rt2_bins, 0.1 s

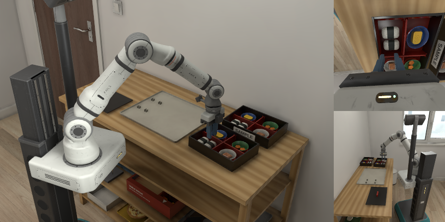R 530 324 102, 3 -1 -100, 35 93 0, 28. Base. Camera 911 -1049 1073, -34 78 -52, 92 40 0

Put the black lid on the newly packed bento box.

0 106 135 128 128 128 129 191 128 128 128
